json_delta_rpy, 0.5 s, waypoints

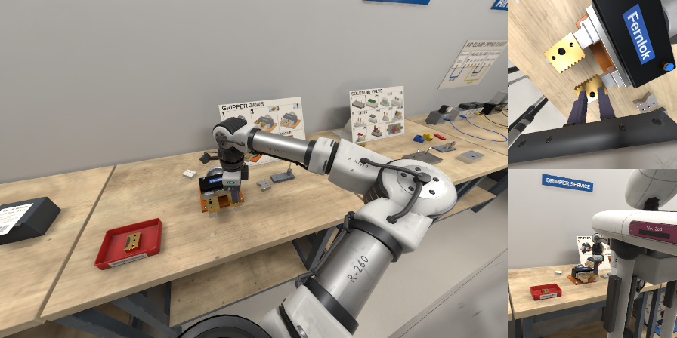R 635 -129 970, 0 0 -100, 92 -39 0, 20. Base. Camera 250 -33 1384, 73 -31 -61, -39 -92 0

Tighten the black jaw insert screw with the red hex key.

{"arm": {"position": {"x": 6.9, "y": -20.7, "z": 39.0}, "rotation": {"roll": 0.0, "pitch": -0.1, "yaw": 15.7}, "grip": 0.41}, "base": {"forward": -0.1, "left": 0.1, "turn_left": 0.0}}
